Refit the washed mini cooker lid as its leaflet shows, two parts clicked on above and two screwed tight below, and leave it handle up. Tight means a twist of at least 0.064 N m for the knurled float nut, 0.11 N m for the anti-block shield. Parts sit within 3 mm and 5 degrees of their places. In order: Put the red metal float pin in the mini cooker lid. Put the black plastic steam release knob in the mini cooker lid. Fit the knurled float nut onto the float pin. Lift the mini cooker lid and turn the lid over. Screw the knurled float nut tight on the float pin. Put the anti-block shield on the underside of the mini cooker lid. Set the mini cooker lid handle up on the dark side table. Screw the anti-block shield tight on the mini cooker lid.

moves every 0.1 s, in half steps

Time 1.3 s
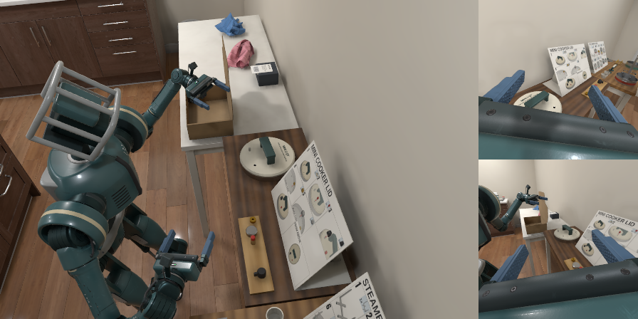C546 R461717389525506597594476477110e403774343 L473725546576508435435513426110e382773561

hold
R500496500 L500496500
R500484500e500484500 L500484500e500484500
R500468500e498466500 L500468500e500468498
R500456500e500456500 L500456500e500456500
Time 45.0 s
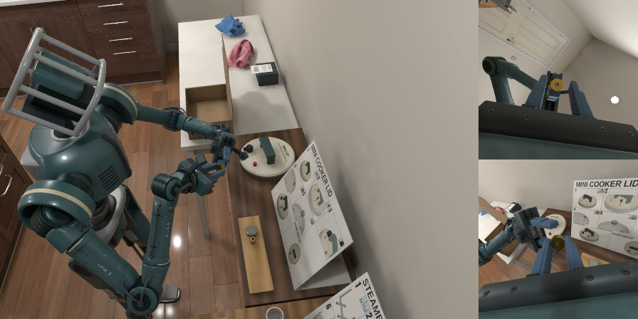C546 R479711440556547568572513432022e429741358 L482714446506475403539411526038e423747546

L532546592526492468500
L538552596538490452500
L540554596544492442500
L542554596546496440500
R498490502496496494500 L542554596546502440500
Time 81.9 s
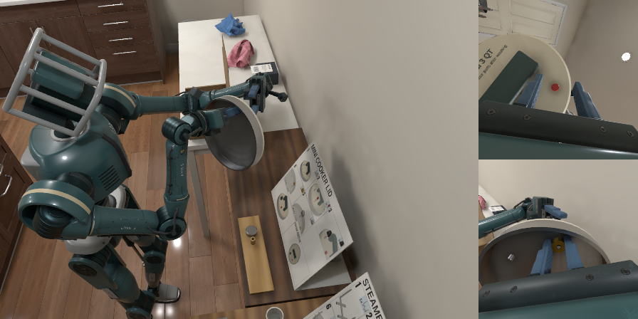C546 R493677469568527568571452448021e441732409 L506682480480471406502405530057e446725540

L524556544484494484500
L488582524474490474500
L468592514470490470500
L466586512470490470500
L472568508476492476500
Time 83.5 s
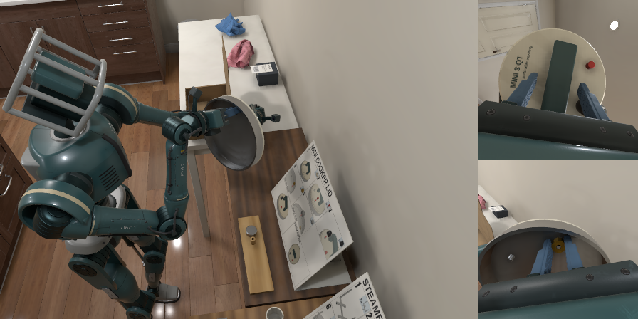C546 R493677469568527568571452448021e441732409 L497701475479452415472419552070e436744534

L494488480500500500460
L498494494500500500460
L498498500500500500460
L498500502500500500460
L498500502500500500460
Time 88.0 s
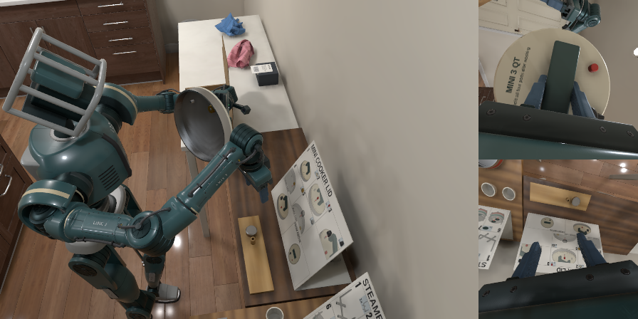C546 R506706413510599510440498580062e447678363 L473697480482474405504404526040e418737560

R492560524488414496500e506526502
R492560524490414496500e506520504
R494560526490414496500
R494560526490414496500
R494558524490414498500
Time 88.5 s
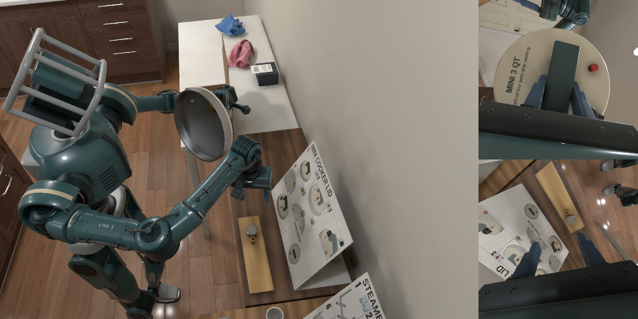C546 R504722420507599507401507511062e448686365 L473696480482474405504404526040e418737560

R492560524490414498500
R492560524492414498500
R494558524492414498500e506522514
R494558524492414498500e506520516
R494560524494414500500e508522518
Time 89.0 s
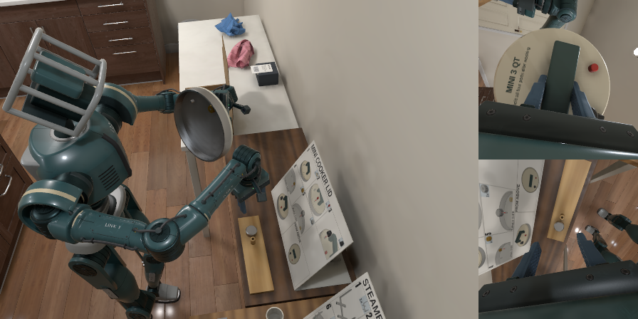C546 R502739427505600504425506434062e450693369 L473697480482474405504404526040e418737560

R494560526494412500500
R494560524494412500500
R492560524494414500500
R494558524494414500500
R494558526496414502500
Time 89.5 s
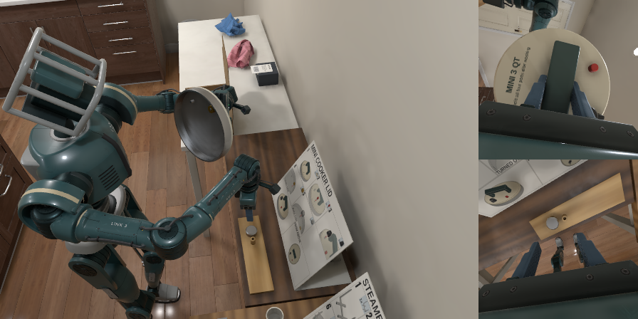C546 R501756434502600502498502400062e451701375 L473697480482474405504404526040e418737560

R494558524496414502500
R494556522496420502500e502516526
R494542518498436500500e504510522
R496528512498456500500e500512514
R498514506500478500500
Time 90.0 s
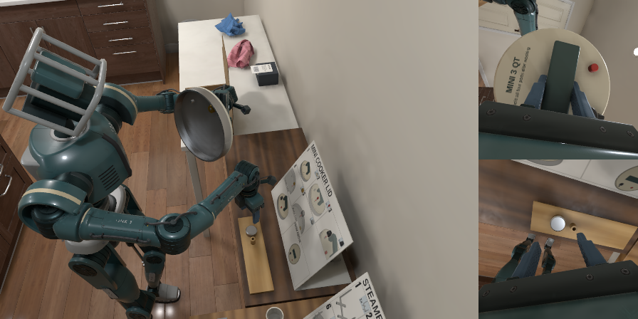C546 R499769439500600500559499419062e452706382 L473696480482474405504404526040e418737560

hold
R500498500500500500500
hold
hold
Re502488500
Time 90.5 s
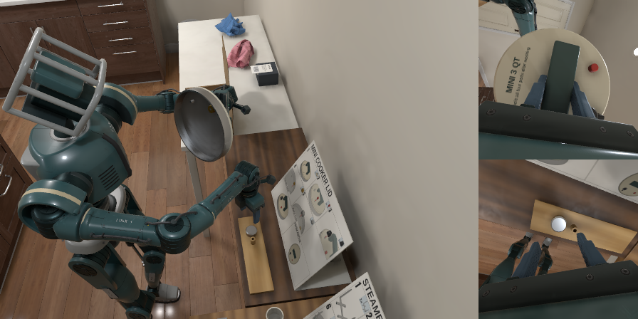C546 R499769439500600500561500421062e452706382 L473697480482474405504404526040e418737560

Re504476502
R500500498e504474502
hold
hold
hold
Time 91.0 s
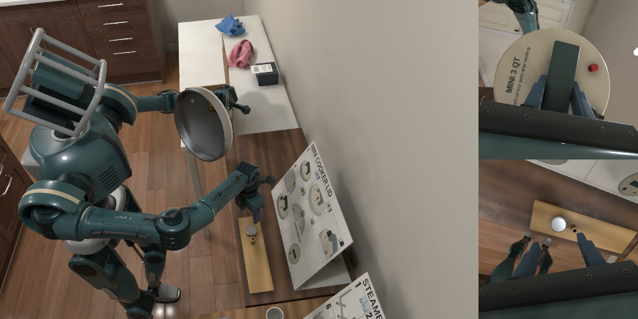C546 R500770439500600500561500421062e452702382 L473696480482474405504404526040e418737560

R498516500
R498538500
R500558500
R500566502
R498560502
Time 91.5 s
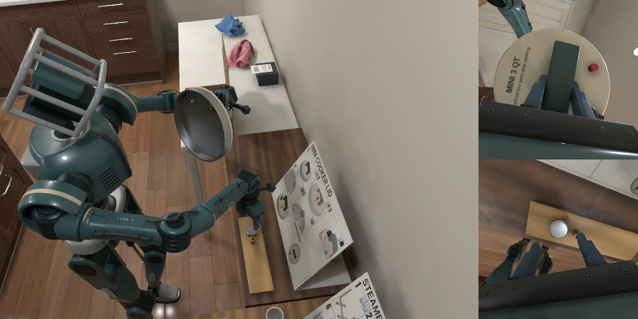C546 R499781439500600500561500421062e452709384 L473696480482474405504404526040e418737560

R500544500
R500522498
hold
hold
hold
hold
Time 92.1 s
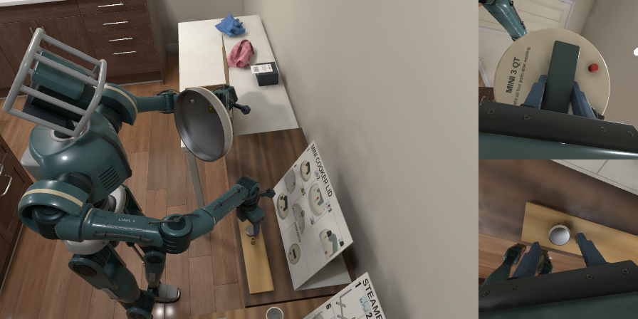C546 R499787439500600500561500421062e451712386 L473697480482474405504404526040e418737560

R502510498502500500500
R504522498
R504526498
R502526500e498508512
R500524500
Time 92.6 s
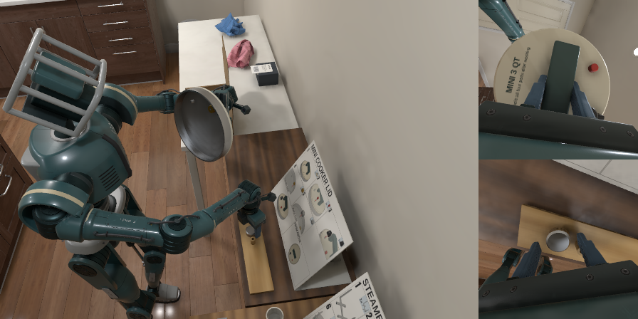C546 R500792439500600500561500421062e450715387 L473696480482474405504404526040e418737560

R498520500
R498512500
hold
hold
R500498500500500500460
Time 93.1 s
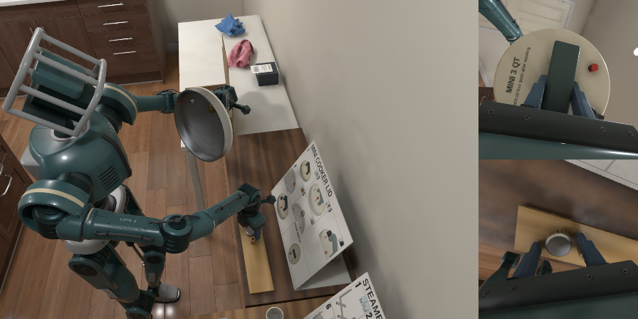C546 R500795439500600500561500421062e450716388 L473697480482474405504404526040e418737560

R500498500500500500460
R500498500500500500460
R500500500500500500460
R500500500500500500460
hold
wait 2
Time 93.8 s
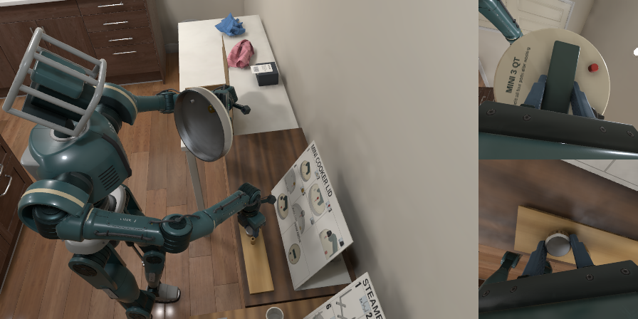C546 R500795439500600500561500421040e450716388 L473696480482474405504404526040e418737560

R498478500
R498454500
R496432500504496494500
R490420500510490488500
R480420502520480478500e494454412
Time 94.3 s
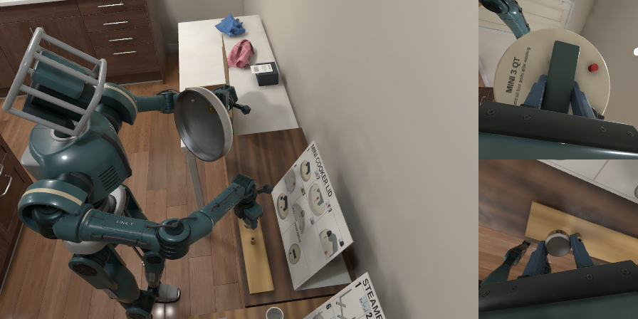C546 R499779439507600506565500424040e451709380 L473697480482474405504404526040e418737560

R472426506528472468500
R464424508532468462500 L498496498
R458412512534464452500
R454400514536460440500
R448396512534460432500
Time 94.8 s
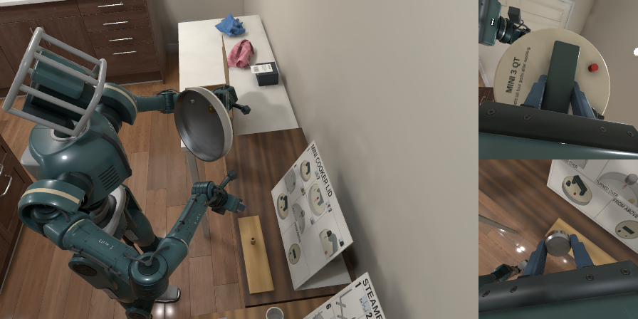C546 R489755441543580543584483448040e442701350 L473697480482474405504404526040e418737560

R446390512532464428500
R446386514528468426500
R448386514522474426500 L504496498
R452386520512480432500 L520496498
R458388528502484440500 L538496496496500502500
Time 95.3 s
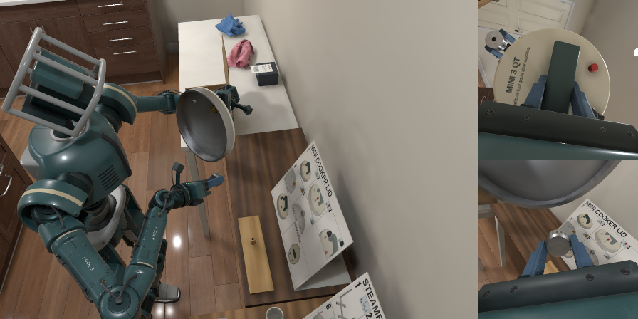C546 R475724445566531568569439461040e428706333 L476696480482474405504404526040e420737559

R468392536492486452500 L558494494
R474394544484488464500 L566496492
R478400546478490472500e542396542 L556496494496498500500
R478404548476492474500e534382544 L540496496
R478402548476492474500e522388552 L520494498
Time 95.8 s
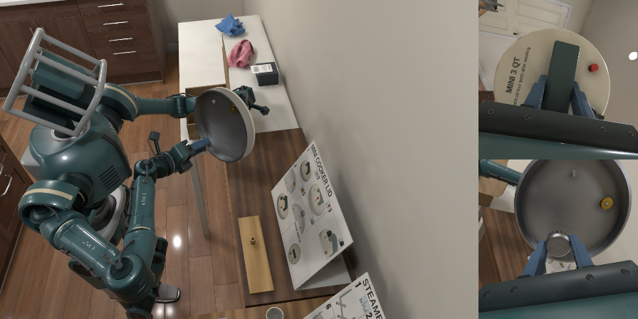C546 R468696457567522571549415480040e436686342 L490697479482472406503404527040e431736551

R478400550476492474500e508386552
R482404550476492474500e486368554
R488414550478494478500e464360554
R506450544486496486500e470400548
R520486534e490454538
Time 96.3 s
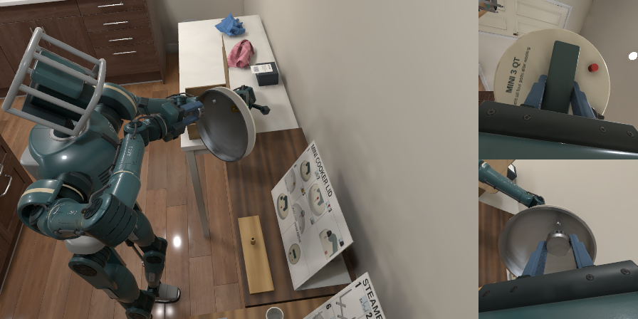C546 R466676470567522571533405499040e432654356 L490696479482472405503404527040e432735550

R518500518e500486522
hold
R498500500500500498500
hold
hold
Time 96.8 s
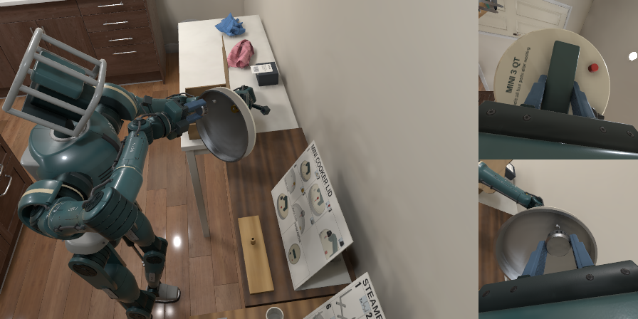C546 R468676472567522571532405499040e432652359 L490696479482473405503404527040e432735550

R506502512e498488514
R514504524e498476528
R518506530e498474536
R520508530500500502500e498478536
R520506524e500484530
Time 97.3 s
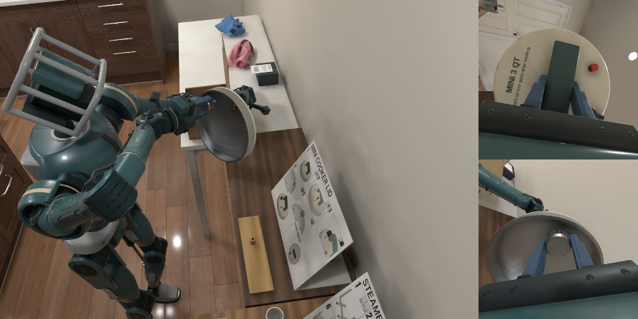C546 R472678479567522571533406499040e432647366 L490697479482473405503404527040e432735550

R516504518e500490524
R512504514e500492518
R510502512e498492516
R510502508
R508502508
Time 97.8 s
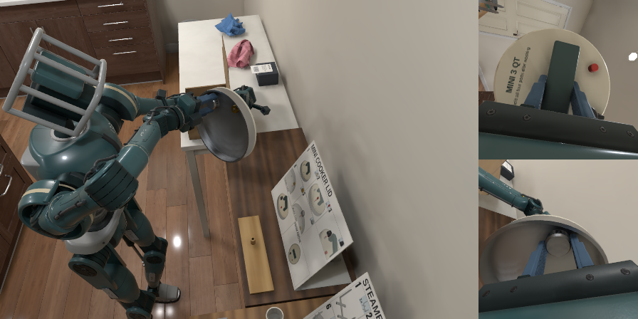C546 R475679482567522571533405499040e432645372 L490697479483472405504404527040e432736550

hold
hold
hold
R498500498532510532500
R496500498564522566500
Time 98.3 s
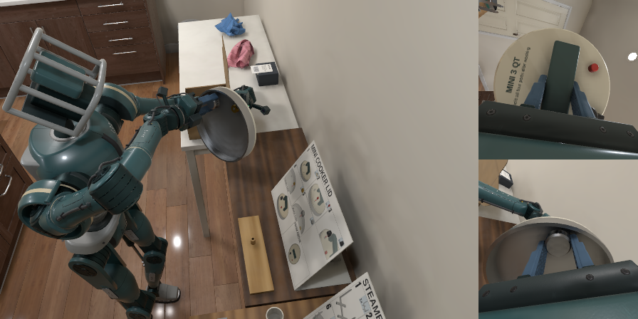C546 R475679483567522571547414482040e434647371 L490696479482472405503404527040e432735550

R496500498576526580500
R498500500578524580500
R496498502578524580500
R496498502576524580500
R496498502576524578500
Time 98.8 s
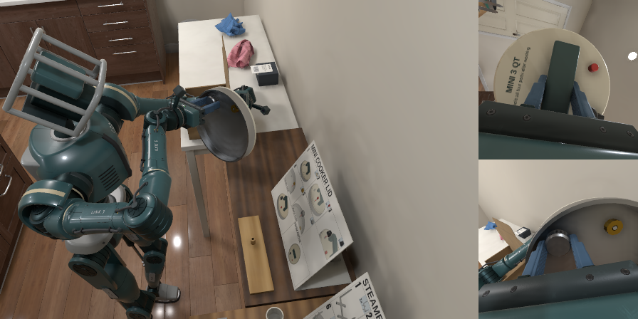C546 R475679482567522571572500431040e446669369 L490696479482472406503404528040e432736550

R496498502576524578500
R496498502576524578500
R496498502578524578500
R496498502578524578500
R496496500578522578500
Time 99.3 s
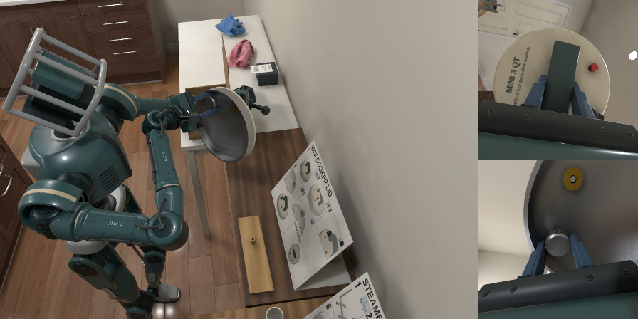C546 R475679482567523570521586453040e451692375 L490696479482472406503404528040e432736550

R496496500578522578500
R496496502578524578500
R496496502578524578500
R496496502578524578500
R496496502576524578500
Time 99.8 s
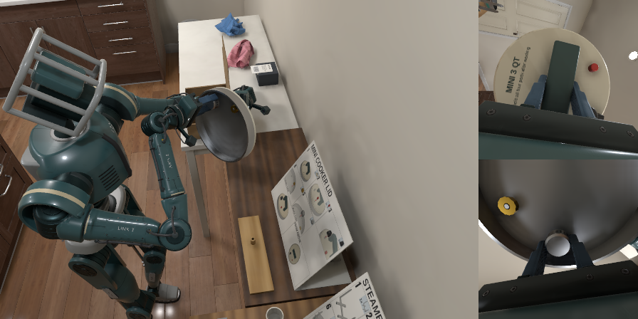C546 R475679482567523571447581524040e450715387 L490696479482473406503404527040e432735550

R498496502576524578500
R498496502578524578500
R498496500578524578500e472548556
R498496500576524576500e486522526
R496498500576524578500e496508506
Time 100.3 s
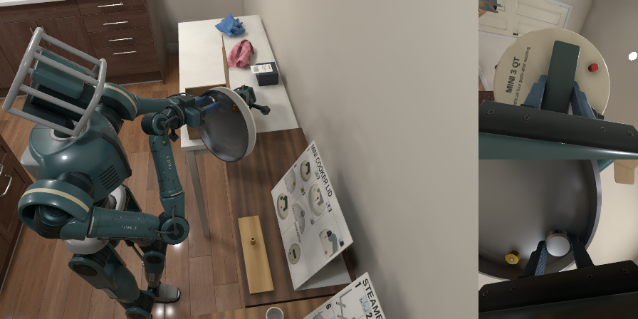C546 R476679482567523571429492570040e444729402 L490696479482472406503404527040e432735550

R498498500578524578500e500500498
R498498500578524578500e500500498
R498500500578524578500e498502502
R498500500578524580500e496504504
R498500500578524580500e500500498
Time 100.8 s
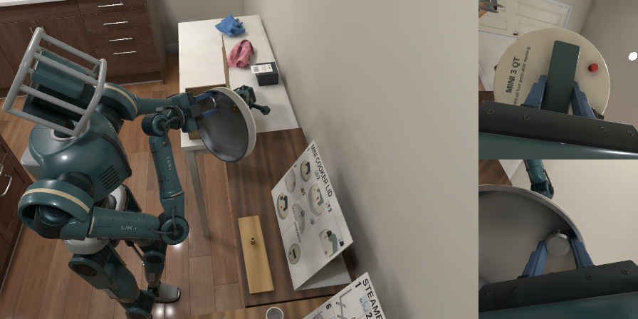C546 R476679482567523571485411542040e444729402 L490696479482472405503404527040e432735550

R498500500578524580500e500500496
R498500500576524578500e498504502
R498500500572522574500e496508506
R498500500546514546500
hold
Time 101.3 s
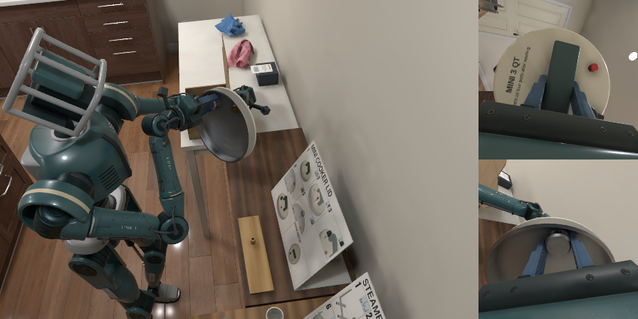C546 R476680482567523571544411487040e443731404 L490697479482473405503404527040e432735551

hold
hold
hold
R500500500500500500511
hold
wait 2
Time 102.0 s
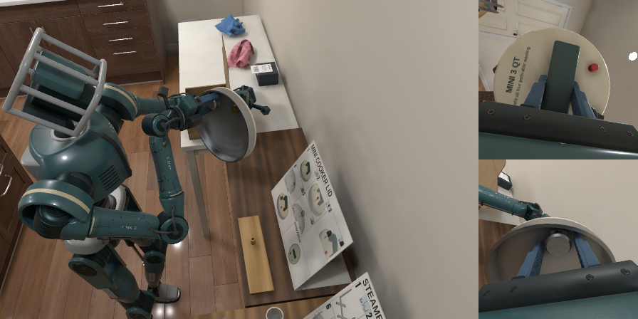C546 R476680482567523571544411487051e443731404 L490697479482473405503404527040e432735550

R496498498
R484496486e502498490
R474492476496498494500e506494480
R476492476468490466500
R482494482440480438500
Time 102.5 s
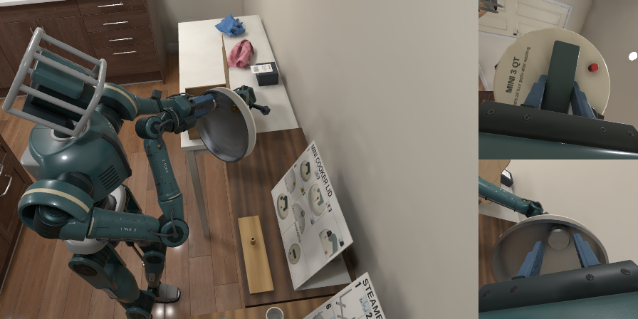C546 R472678478567522571534406497051e445728399 L490697479482473405503404527040e432735550

R490496492426476424500
R496498498424476422500
R498500500424474422500e518422432
R500500500424474422500
R500500498424476422500
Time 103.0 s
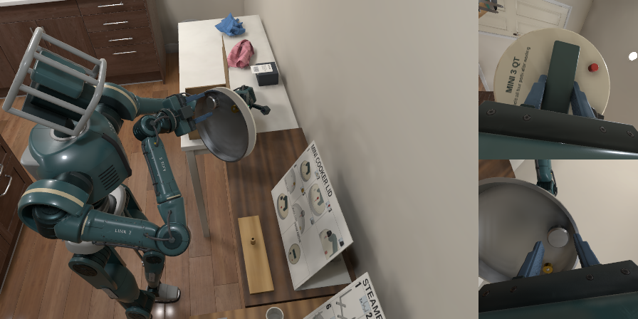C546 R471678477567522571459431560051e451709380 L490696479482473405503404527040e432735550

R498500500424476422500
R496498500424474422500e496416454 Le500504498
R498498500424474420500
R498500498424474420500
R498500500424476422500
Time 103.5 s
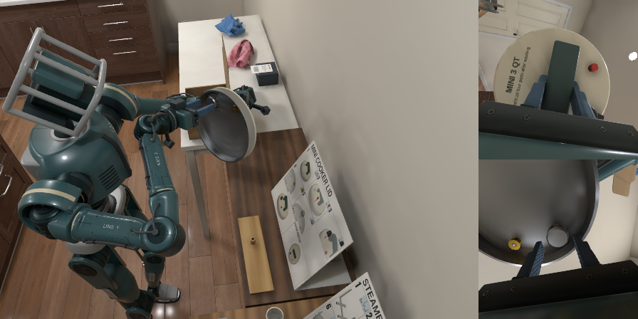C546 R470677477567522571426528561051e450688368 L490697479482473405503404527040e432736550

R498498500424476422500e478414478
R498498500424476422500
R498498498424476422500
R498500498424476422500
R500500500424474422500e462420496
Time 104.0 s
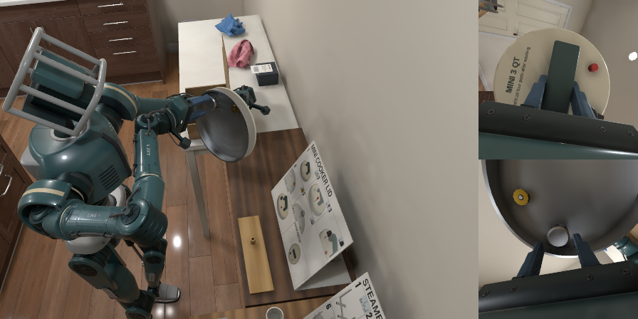C546 R470677477567522571469595500051e443666364 L490697479482473405503404527040e432735550

R500500500424474422500
R500498498424476422500
R498500498424476422500
R498500500424474422500
R498500500424474422500e442428524
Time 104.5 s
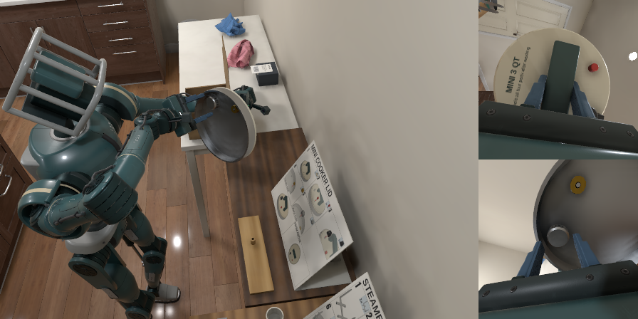C546 R470677477567522571545564438051e431646366 L490697479482473405503404527040e432735550

R500498500424476422500
R500498500424476420500
R498500500424474422500
R498502498424474424500
R500500498426476422500
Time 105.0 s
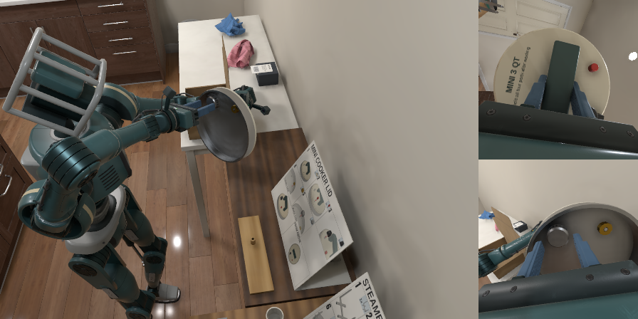C546 R470677478566523571574467442051e414629375 L490696479482473405503404527040e432735550

R500498500426476422500e464476530
R502500504424476422500e486490518
R508502508430476428500e502500512
R512504514456484456500e518508510
R516506518486494484500e526512512
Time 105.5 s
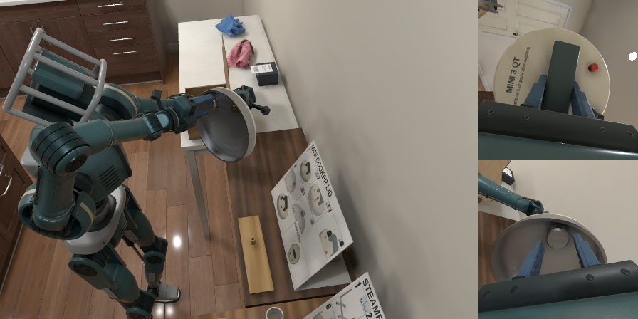C546 R472677479567523571537407495051e411627381 L490696479482473405503404527040e432736550

R516506520e522510516
R516504516500502500484e516508516
R508502508e508504508
Re504500502
hold
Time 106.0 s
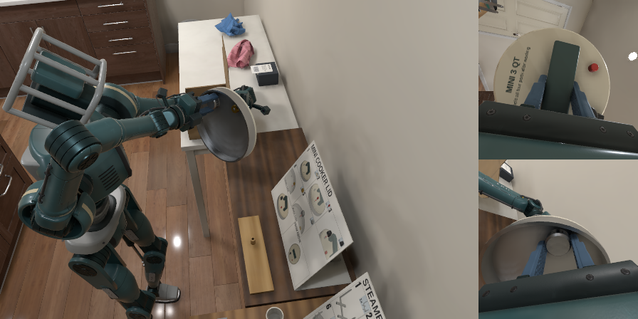C546 R475679483567522571536407496041e414628384 L490696479482472405503404527040e432735550

hold
hold
R500498502532510532490
R498498502564520566500
R500498500576524578500
